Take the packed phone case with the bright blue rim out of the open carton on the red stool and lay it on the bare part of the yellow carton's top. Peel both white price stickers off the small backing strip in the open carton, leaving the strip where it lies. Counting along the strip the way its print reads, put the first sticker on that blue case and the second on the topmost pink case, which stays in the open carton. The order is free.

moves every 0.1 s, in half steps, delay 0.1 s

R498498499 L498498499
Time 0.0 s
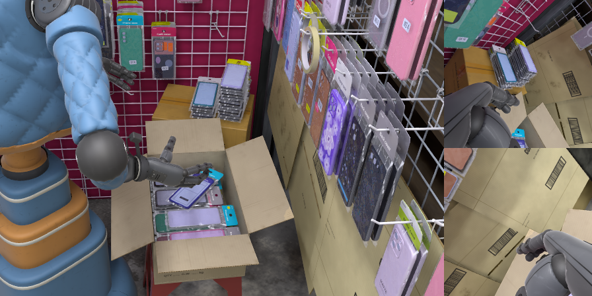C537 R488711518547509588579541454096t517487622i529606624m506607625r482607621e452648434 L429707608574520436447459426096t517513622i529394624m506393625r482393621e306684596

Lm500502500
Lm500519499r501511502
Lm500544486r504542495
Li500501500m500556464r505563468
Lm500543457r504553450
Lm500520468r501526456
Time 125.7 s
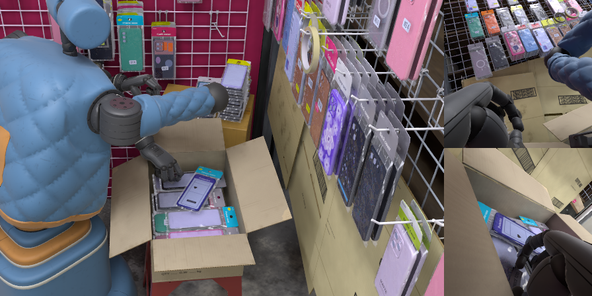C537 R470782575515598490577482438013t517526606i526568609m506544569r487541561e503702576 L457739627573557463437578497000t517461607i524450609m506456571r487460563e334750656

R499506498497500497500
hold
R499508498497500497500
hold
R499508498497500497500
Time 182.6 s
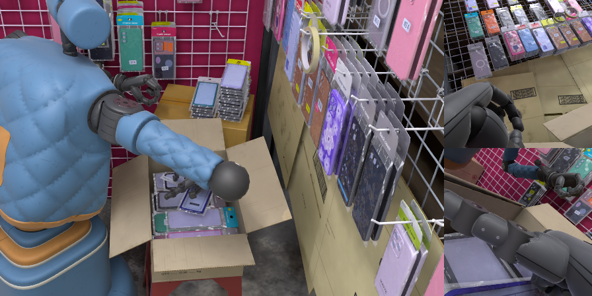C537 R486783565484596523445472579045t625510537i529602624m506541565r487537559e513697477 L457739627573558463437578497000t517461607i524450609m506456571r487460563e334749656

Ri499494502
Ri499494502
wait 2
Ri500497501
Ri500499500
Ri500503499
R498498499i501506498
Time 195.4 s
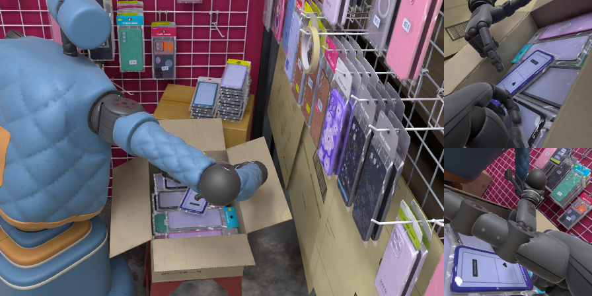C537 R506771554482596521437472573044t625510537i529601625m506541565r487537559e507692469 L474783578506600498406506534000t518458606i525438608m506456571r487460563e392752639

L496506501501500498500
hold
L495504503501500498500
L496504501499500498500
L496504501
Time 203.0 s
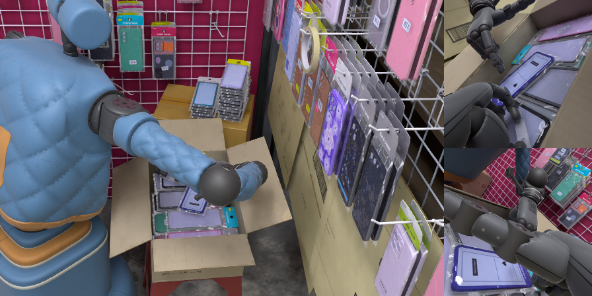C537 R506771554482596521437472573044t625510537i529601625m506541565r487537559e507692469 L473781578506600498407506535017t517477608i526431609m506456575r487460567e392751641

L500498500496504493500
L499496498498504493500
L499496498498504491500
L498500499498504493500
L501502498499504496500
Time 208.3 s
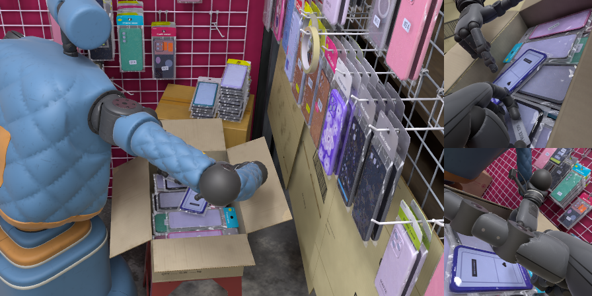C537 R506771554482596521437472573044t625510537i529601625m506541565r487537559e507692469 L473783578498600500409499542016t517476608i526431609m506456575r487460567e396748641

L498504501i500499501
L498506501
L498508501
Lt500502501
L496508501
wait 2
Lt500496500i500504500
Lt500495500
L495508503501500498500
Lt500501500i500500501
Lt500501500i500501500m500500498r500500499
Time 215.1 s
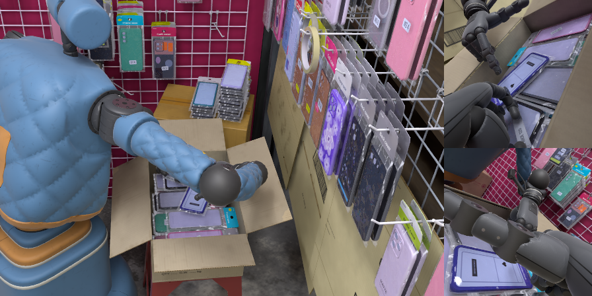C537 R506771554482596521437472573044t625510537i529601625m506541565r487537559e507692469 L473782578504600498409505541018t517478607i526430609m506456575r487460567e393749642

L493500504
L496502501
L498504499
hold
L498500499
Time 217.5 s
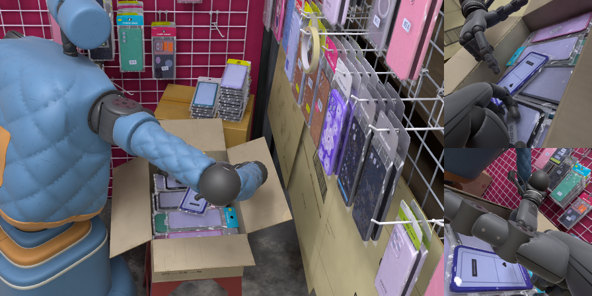C537 R506771554482596521437472573044t625510537i529601625m506541565r487537559e507692469 L474783578504600498409504542018t517477607i526430609m506456575r487460567e394749642

hold
hold
hold
hold
hold
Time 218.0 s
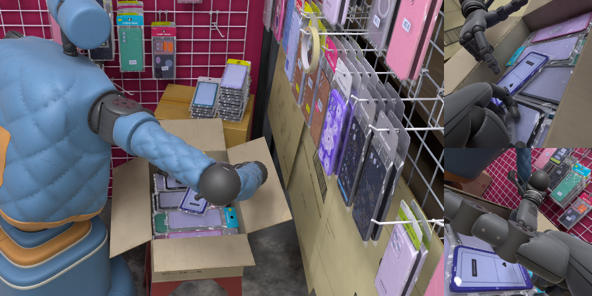C537 R506771554482596521437472573044t625510537i529601625m506541565r487537559e507692469 L474783578504600498409504542018t517477607i526430609m506456575r487460567e394749642

hold
hold
hold
Lt500501501
hold
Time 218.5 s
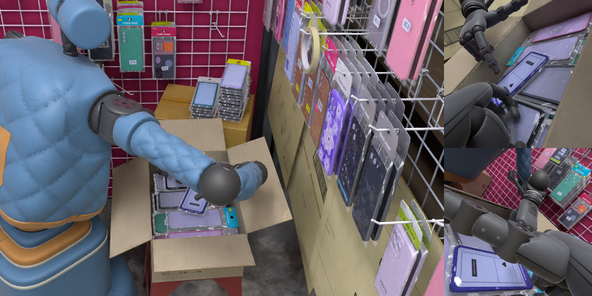C537 R506771554482596521437472573044t625510537i529601625m506541565r487537559e507692469 L474783578504600498409504542018t517477607i526430609m506456575r487460567e394749642

hold
Lt500501502
L498500501t500500501i500501500
L498494501500500500500t500498500i500502500
L499486504499498502500t500495499i499504499m500500497r500500497
L504486507503496505500t500500499i500500501m500500501r500500501
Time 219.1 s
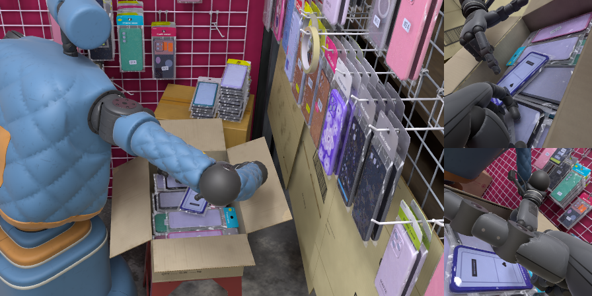C537 R506771554482596521437472573044t625510537i529601625m506541565r487537559e507692469 L473782578504600498409504542017t517477608i526430609m506456575r487460567e394749642

L510492511504494509500t500501500m500500501r500500501
L513496514505492512500e529478501
L511496515505492512500i500499500e530474506
L507500512504494509500e523478506
L504504507503496505500e515482506
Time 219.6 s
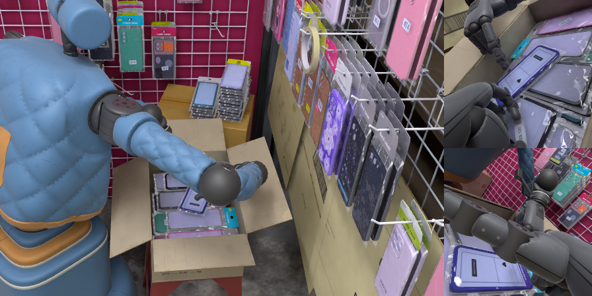C537 R506771554482596521437472573044t625510537i529601625m506541565r487537559e507692469 L476781582495600502407494536017t517476608i526431610m506456575r487460567e400745642

L501506502501498502500e511486507
L499506498e506488508
L495504497500504500500e506488510
L493502494500508500500e506488510
L492502492500510500500e504490507
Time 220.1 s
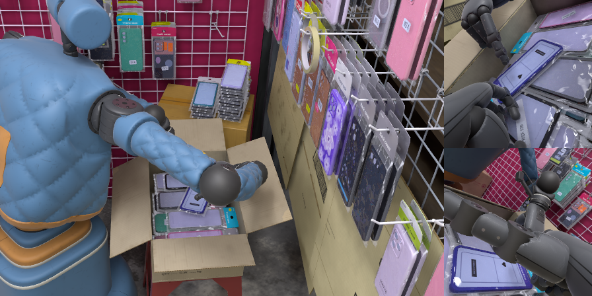C537 R506771554482596521437472573044t625510537i529601625m506541565r487537559e507692469 L477782582492600503407492536017t517477608i526431608m506456575r487460567e403740645

L492500492500512500500
L492500492500512500500
L492500492500512500500
L490500491500512500500
L492500492500512500500i500499501
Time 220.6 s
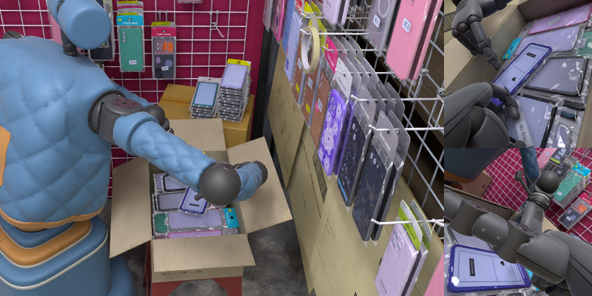C537 R506771554482596521437472573044t625510537i529601625m506541565r487537559e507692469 L475782580493600503411492545016t517477608i526431608m506456575r487460567e404738646

L493500494
L497500497
hold
hold
L494502500t500502500i500497501
L493502502499500498500i500496502
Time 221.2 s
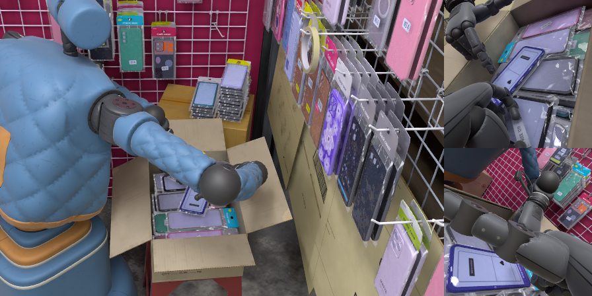C537 R506771554482596521437472573044t625510537i529601625m506541565r487537559e507692469 L475782579493600504414492550016t517477608i526431609m506456575r487460567e404738646

L493502502
L494502500499500498500
Li500497501
hold
hold
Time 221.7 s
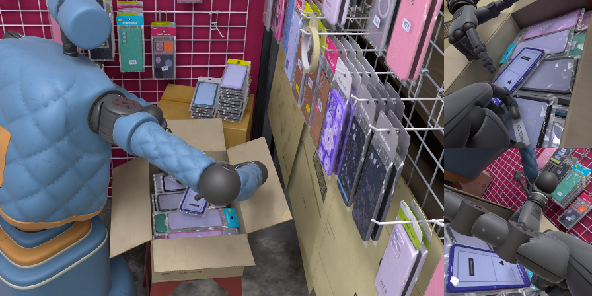C537 R506771554482596521437472573044t625510537i529601625m506541565r487537559e507692469 L474783579495600502413495550019t517478608i526429609m506456575r487460567e402739647

L498502499
hold
L499502498499500498500
L498502499497500495500
L498502501499500496500
L498502501499500496500i500498502
hold
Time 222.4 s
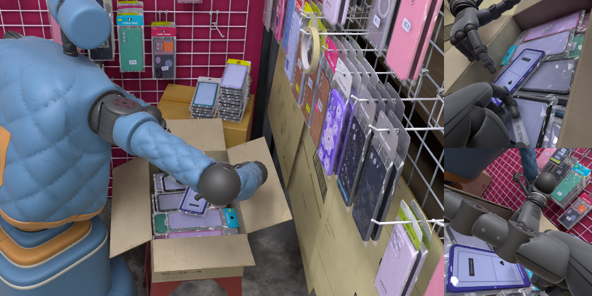C537 R506771554482596521437472573044t625510537i529601625m506541565r487537559e507692469 L474783579498600501413498550019t517478608i526429609m506456575r487460567e401740647

hold
L498506499t500497500i500502501
L498508499t500492500i499508500
L496510501t500497500i500501500
Li500501499m500500498r500500498
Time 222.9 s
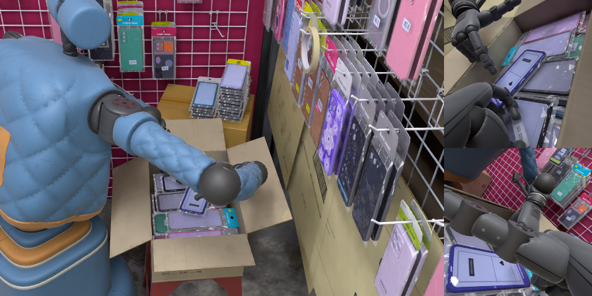C537 R506771554482596521437472573044t625510537i529601625m506541565r487537559e507692469 L475783579500600500413500550013t517474607i526433609m506456575r487460567e400740647

L495510503500500500500t501500500i500500499m500500497r500500497
L495512503i500501500
Lt500500501m500500497r500500497
L496510501500500500500
Lt500500501i500501501m500500497r500499498
hold
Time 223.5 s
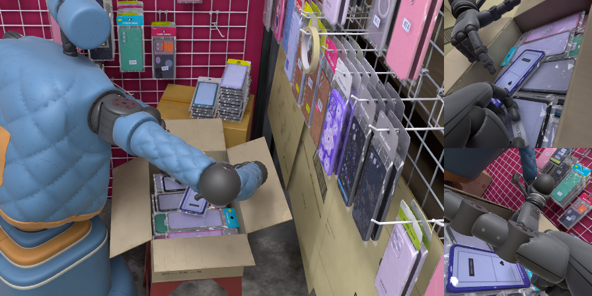C537 R506771554482596521437472573044t625510537i529601625m506541565r487537559e507692469 L474783579500600499414501550011t518473606i526434607m506456570r487459562e400741647

hold
L495510503501500498500
hold
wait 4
L495510503500500500500
hold
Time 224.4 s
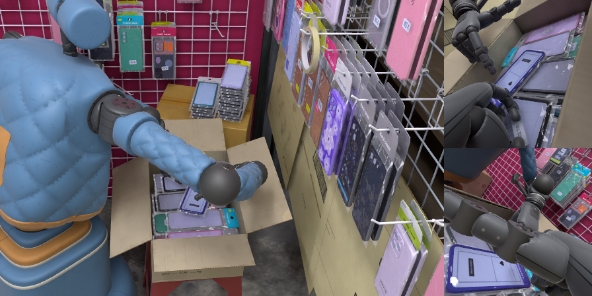C537 R506771554482596521437472573044t625510537i529601625m506541565r487537559e507692469 L474783579501600499414502550011t518472606i526434608m506456569r487459562e399741648

L495508503499500498500
hold
L496508501499498498500
hold
L496508501499500498500
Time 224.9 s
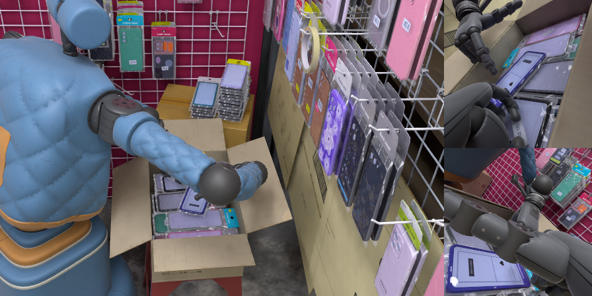C537 R506771554482596521437472573044t625510537i529601625m506541565r487537559e507692469 L474783579503600497413504550010t518472605i526434608m506456569r487459562e398742648

L495508503499500496500
hold
L495508503499500498500t500500502i500502500r500500499
L498506501499500498500
L498506501499500498500
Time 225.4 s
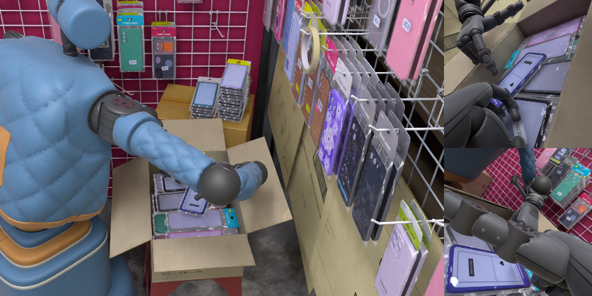C537 R506771554482596521437472573044t625510537i529601625m506541565r487537559e507692469 L474783579505600495414507550010t518471605i526434609m506456569r487459561e397742648

L496508501499500498500
L496506501499500496500t500500501i500502499
hold
L496506501499500498500t499501502
L496506501499500498500t499501502i500501500
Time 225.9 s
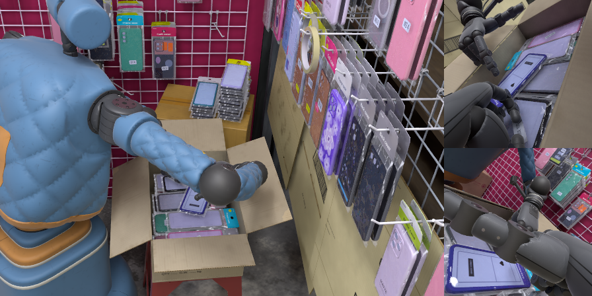C537 R506771554482596521437472573044t625510537i529601625m506541565r487537559e507692469 L474783579508600494414509550006t518469605i525437608m506456569r487459561e396743649

L496506501499500498500
L498506501499500498500t500501502
L498506501499500496500t500501502i500501500
hold
hold
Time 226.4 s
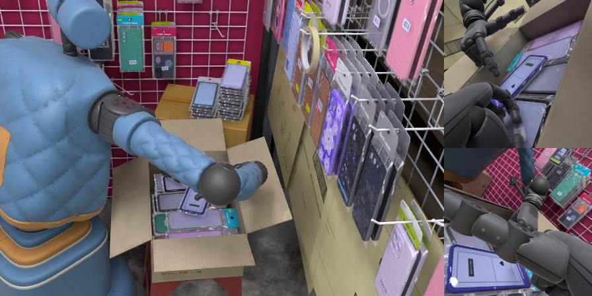C537 R506771554482596521437472573044t625510537i529601625m506541565r487537559e507692469 L474783579510599493414512550004t518468605i525438608m506456569r487459561e394744649

Lt500501502i500501500
hold
L498498499
Li500501500
Lt500500501
Li500501500
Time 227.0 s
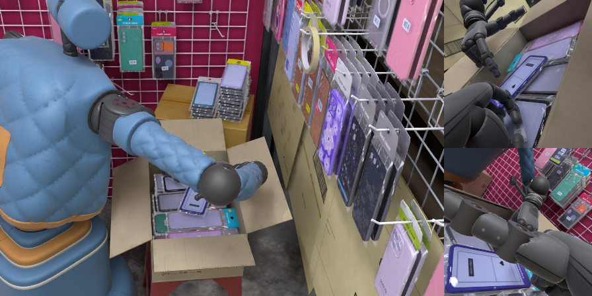C537 R506771554482596521437472573044t625510537i529601625m506541565r487537559e507692469 L475783579510599493414512550004t518468606i525439608m506456569r487459561e394744649

Li500501500
L498498499
L498494499
L498492499t500499501i500501500
Lt499501501i500499501m500500506r500501505
Lt499501501
Lr500501505
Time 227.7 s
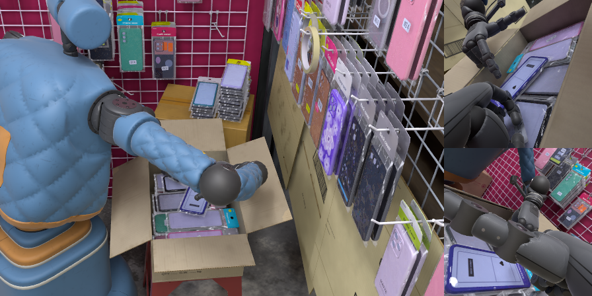C537 R506771554482596521437472573044t625510537i529601625m506541565r487537559e507692469 L474782579510599493414512550003t518467607i525440608m506456572r487460563e394744649

Lr500500502
L500498500501500502500t500506500i500494500
L501496498504500507500t500508500i501493500
L501496496506500510500
L501498496506500508500
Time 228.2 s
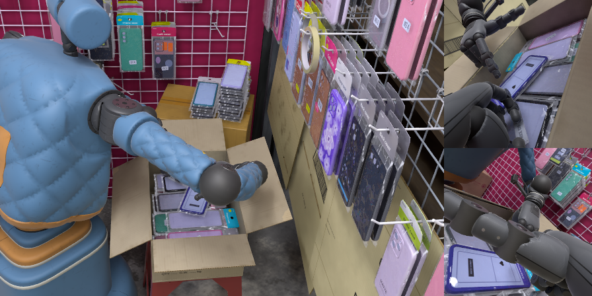C537 R506771554482596521437472573044t625510537i529601625m506541565r487537559e507692469 L475782578506600496414507550014t517475607i526433609m506456575r487460567e397742648

hold
hold
L498500499
hold
hold
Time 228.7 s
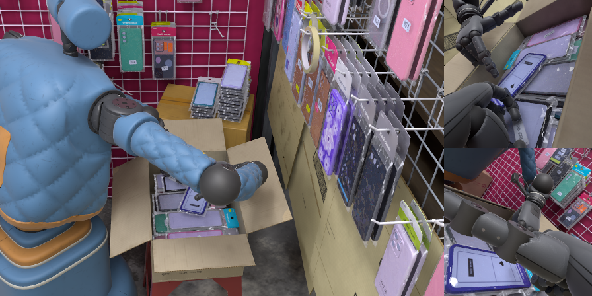C537 R506771554482596521437472573044t625510537i529601625m506541565r487537559e507692469 L475782578504600497414505550015t517476607i526432609m506456575r487460567e398742648

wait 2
L501498498
hold
L499500498
L498502499
L498504499
Lt500499501
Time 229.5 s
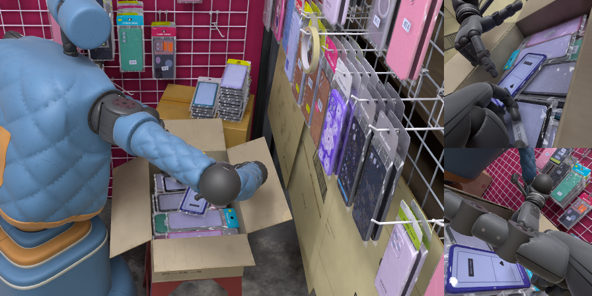C537 R506771554482596521437472573044t625510537i529601625m506541565r487537559e507692469 L475783578504600497414505550015t517476607i526432609m506456575r487460567e399742647

hold
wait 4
L498502499501500502500t500500502
L498504499503500503500
L498504499503500503500t501501502
L498504501503500503500
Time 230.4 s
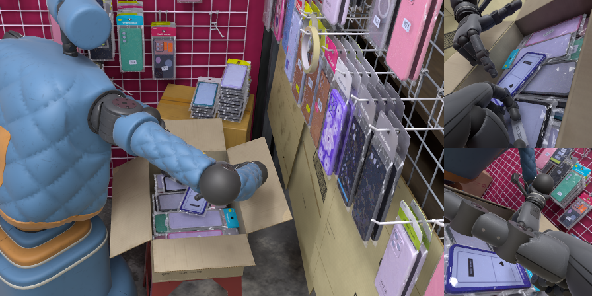C537 R506771554482596521437472573044t625510537i529601625m506541565r487537559e507692469 L475783578503600498414503551014t517475607i526432609m506456575r487460567e399742647

L498504501503500503500
L498504501503500505500
hold
L498504499501500502500
hold
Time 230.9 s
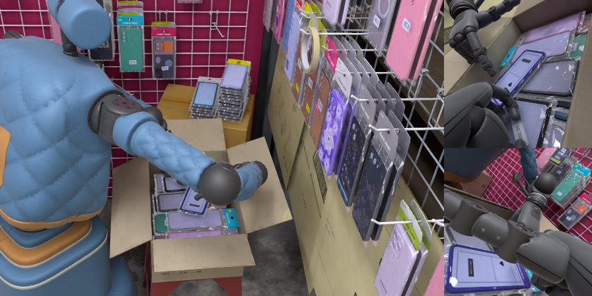C537 R506771554482596521437472573044t625510537i529601625m506541565r487537559e507692469 L475783578499600500414499551014t518475608i526432609m506456575r487460567e401740646

L496504501502500501500i500499501
Lt500501501
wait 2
L496508501i500499501
L496510501
L496512501t499502501
Li500498501
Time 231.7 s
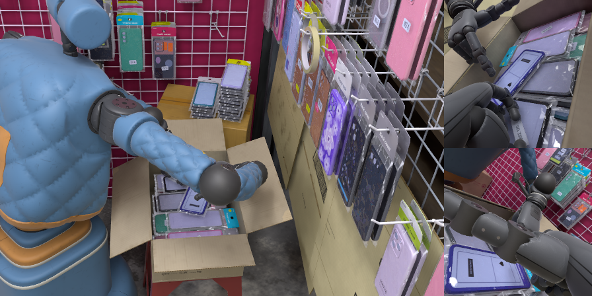C537 R506771554482596521437472573044t625510537i529601625m506541565r487537559e507692469 L476783577499600501414499551015t518476607i526433608m506456575r487460567e402740646

hold
L495512503
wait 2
Lt500496501i500504501
hold
L495512503500500500500
Lt500497501i500499501
hold
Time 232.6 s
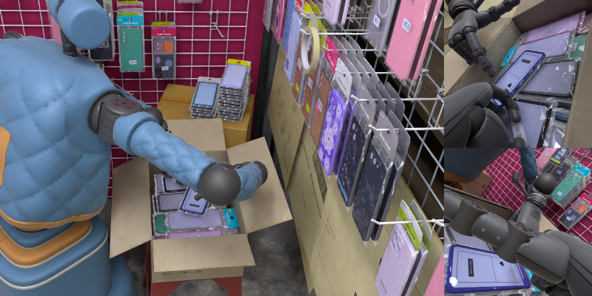C537 R506771554482596521437472573044t625510537i529601625m506541565r487537559e507692469 L476783577499600500414500551009t518472607i526436608m506456575r487460567e401741646

L495510505502500501500
Lt499499501
hold
L495510503501500498500t500499501
Lt500503501
Lt500501500i500502499m500500499r500500499
Lt501499500i500504499m500500497r500500497
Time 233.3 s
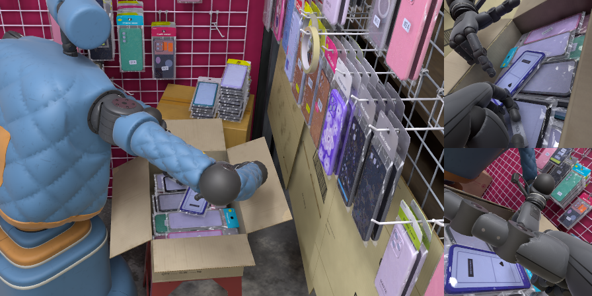C537 R506771554482596521437472573044t625510537i529601625m506541565r487537559e507692469 L476783577501600499414501551007t517468606i526435608m506456575r487460567e401741646

Li500504499
Li500504499m500500497r500500497
Lt500498500i500504499m500500497r500500497
Lm500500497r500500497
hold
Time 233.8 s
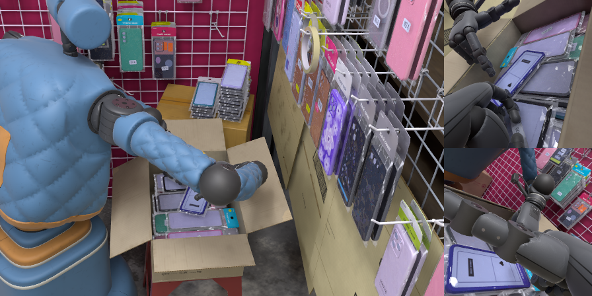C537 R506771554482596521437472573044t625510537i529601625m506541565r487537559e507692469 L475783577500600500414501551004t518467605i525438607m506456570r487460562e401741646

Li500503500m500500497r500500497
hold
hold
Lt500499501i500502501m500500497r500499498
hold
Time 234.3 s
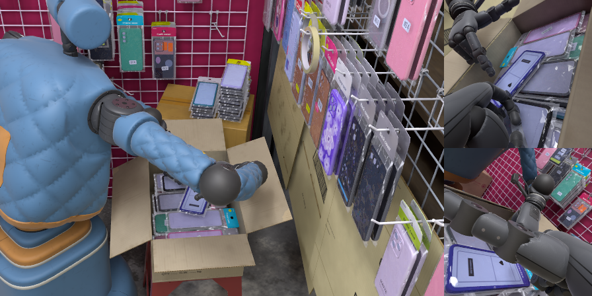C537 R506771554482596521437472573044t625510537i529601625m506541565r487537559e507692469 L475784577501600500414501551000t518465604i525441606m506456567r487460559e401741646

hold
L497506503501500498500t500498501i500502500m500499498r500499499
L497506503499500498500i500501501
L495506503499500498500t499500502i500500501r500499500
Lt499501502m500500501
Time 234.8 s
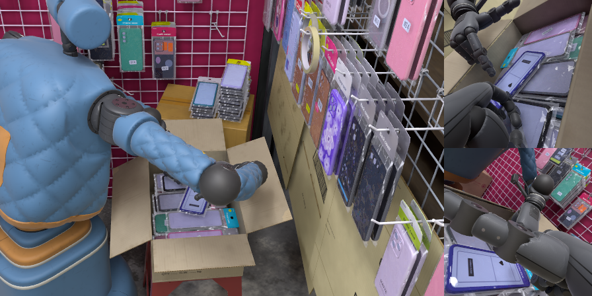C537 R506771554482596521437472573044t625510537i529601625m506541565r487537559e507692469 L475783578502600498414503551000t518462605i525444607m506455563r487458557e400742646

L497506503499500498500t499503502i500498501m500501503r500500502
Lm500501504r500501503
L497506503499498498500t499504503i500498502m500501504r500501504
Lm500500504r500501504
L495506503501500498500m500500504r500501503
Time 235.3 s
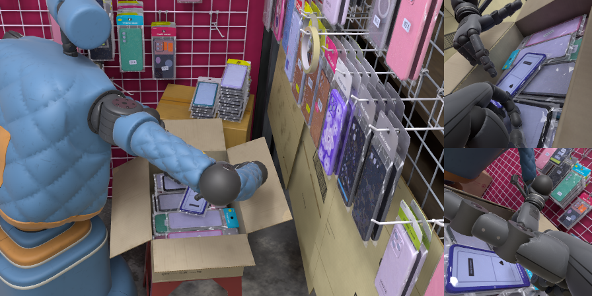C537 R506771554482596521437472573044t625510537i529601625m506541565r487537559e507692469 L475783578504600497414505550000t518463605i525443607m506456568r487459560e398742647

L495506503499500496500i500498501r500500503
Lm500500503r500500502
L497506503501500498500r500500502
L497506503499500498500t499504503
L495506503499500498500m500500501
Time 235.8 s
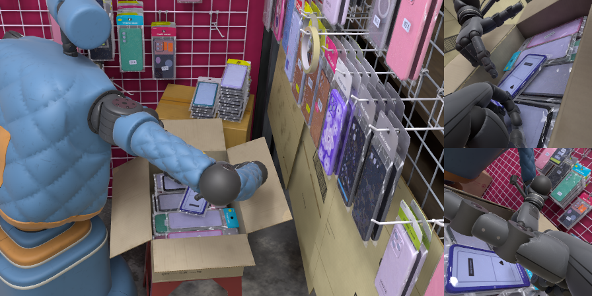C537 R506771554482596521437472573044t625510537i529601625m506541565r487537559e507692469 L476783577507600495414509550000t518463605i525441608m506456573r487459564e397743647

Lr500500501
L497508503501500498500
hold
Lt499505503i500499501m500500502r500500502
Lt499506503
Lt499507504
L495506503500500500500t499508504
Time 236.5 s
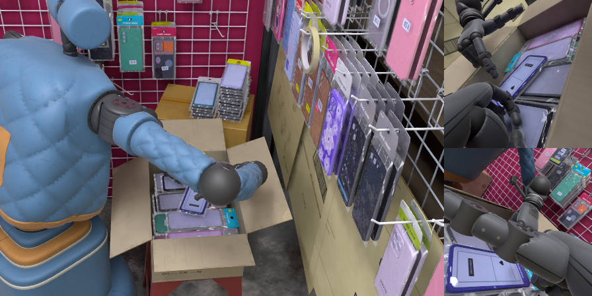C537 R506771554482596521437472573044t625510537i529601625m506541565r487537559e507692469 L476783577508599494414510551000t518463605i525441609m506456575r487459567e396744647

L495506503499500498500t498508504
Lt498509505
L495508503499500498500
L495508503499500498500t498509505
L495510505499498498500
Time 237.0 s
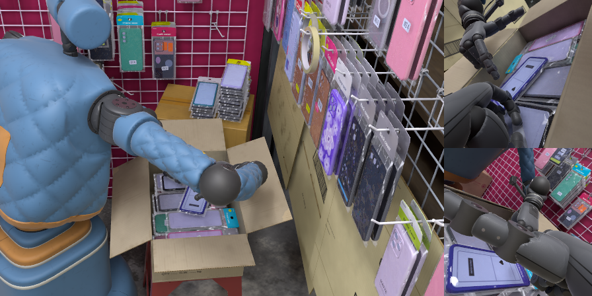C537 R506771554482596521437472573044t625510537i529601625m506541565r487537559e507692469 L476783577510599493415512551001t518466606i525440609m506456575r487459567e395744648

L495510505499498496500
L495510505499500496500t499509505
L495510505499500498500
L495512505499500498500
L495512505499500498500
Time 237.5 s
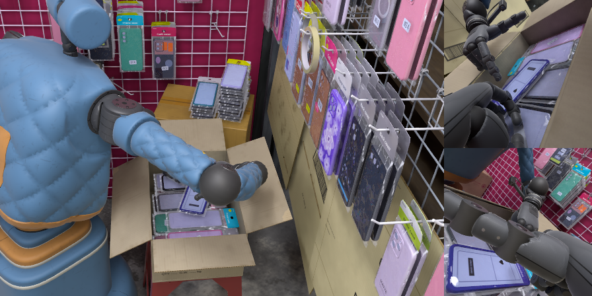C537 R506771554482596521437472573044t625510537i529601625m506541565r487537559e507692469 L476782577513599491415516550003t517467607i525440609m506456575r487459567e393745648

L495512505499500498500
hold
hold
L495512505501498498500
Lt498508504
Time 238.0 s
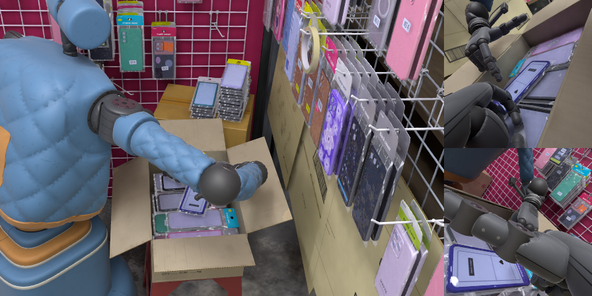C537 R506771554482596521437472573044t625510537i529601625m506541565r487537559e507692469 L476782577515598489415519550003t518467607i525440609m506456575r487459567e392745649

L495512505499500498500
L495512503499500498500
L495512505499500498500
L495512505499500498500
Lt498508504
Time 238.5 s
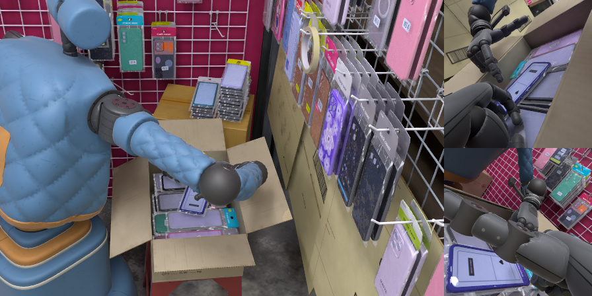C537 R506771554482596521437472573044t625510537i529601625m506541565r487537559e507692469 L476782577518598488416521550003t517468608i525440609m506456575r487459567e391746649

L495512505499498496500
hold
L495514505499500498500
L497514503499500498500
Lt499508504
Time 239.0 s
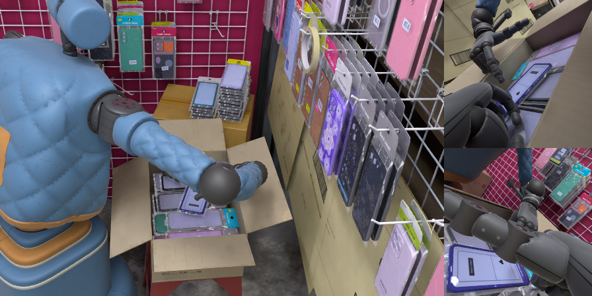C537 R506771554482596521437472573044t625510537i529601625m506541565r487537559e507692469 L476782577520597486416525549003t517468608i525440609m506456575r487459567e389747649

L495514505501500498500
hold
hold
L497514503505498505500
L497516503508498510500
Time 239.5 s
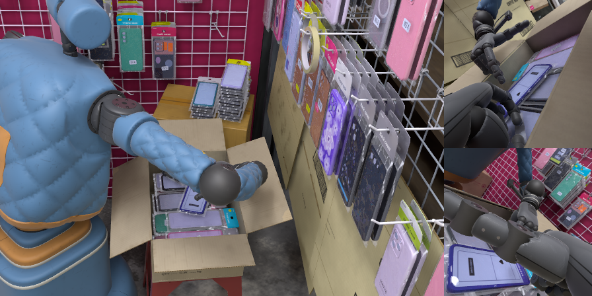C537 R506771554482596521437472573044t625510537i529601625m506541565r487537559e507692469 L476782577522597485417526549003t517468608i525440609m506456575r487459567e389747649

L498516501507500512500e523486500
L498514501509500513500
L497514503509500513500t499507503
L497514503509500513500
L498516501509500513500t499506503
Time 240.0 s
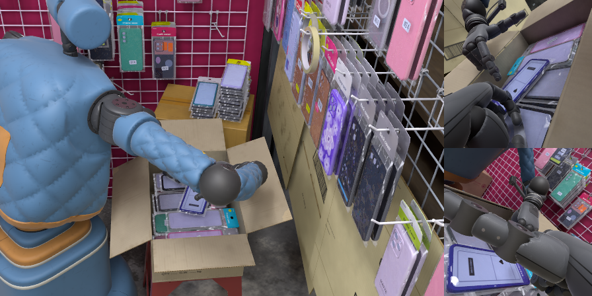C537 R506771554482596521437472573044t625510537i529601625m506541565r487537559e507692469 L476782577510599493414512550004t517468608i525440609m506456575r487459567e397743648

L498514501509500513500t499506503
L495514503509500513500
L495514503508500510500t499504502
L495514503507500506500t500503502
Lt500501500i500501499r500500499
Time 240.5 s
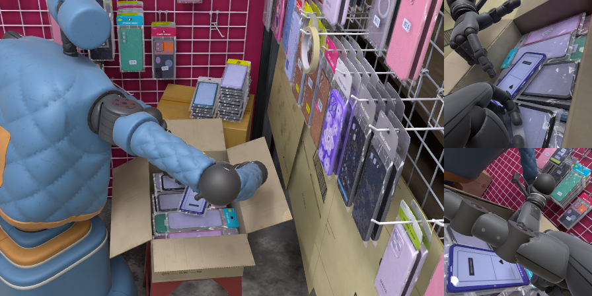C537 R506771554482596521437472573044t625510537i529601625m506541565r487537559e507692469 L476783577500600500414500551004t517469607i525440609m506456575r487459567e401740646

L495512505t501498499i500503498m500500498r500500498
Lt501496499i500505498m500500497r500500497
Lr500500497
Lm500500497r500500497
L497508503500498500500t500499501i500501501m500500497r500500497
